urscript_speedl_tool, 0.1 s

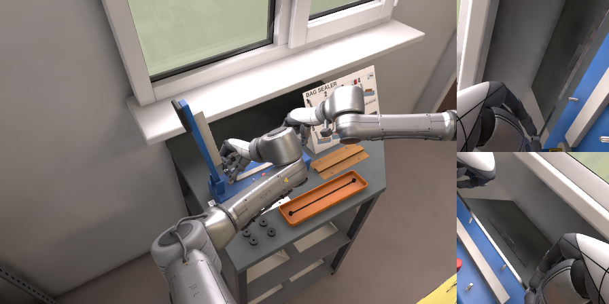R 173 685 671, -6 100 4, -78 -7 62, 0, tips 18 38 122, 19 62 124, 7 47 72, -11 44 65. L -46 683 553, -54 82 -21, 45 7 -89, 1, tips 18 -38 122, 19 -62 123, 7 -48 72, -11 -45 64. Base. Camera 1506, -4 73 68, 100 5 0

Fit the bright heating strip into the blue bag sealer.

speedl(in_tool([0.012, -0.041, -0.006, 0.00, 0.00, 0.00]), a=5) # right
rq_move(255) # right
set_thumb([0.000, 0.000, 0.000]) # right
set_index([0.000, 0.000, 0.000]) # right
set_middle([0.000, 0.000, 0.000]) # right
set_ring([0.000, 0.000, 0.000]) # right
speedl(in_tool([0.004, 0.043, -0.008, 0.00, 0.00, 0.00]), a=5) # left
rq_move(255) # left
set_thumb([0.000, 0.000, 0.000]) # left
set_index([0.000, 0.000, 0.000]) # left
set_middle([0.000, 0.010, 0.008]) # left
set_ring([0.000, 0.000, 0.000]) # left
set_base([0.000, 0.000, 0.00])
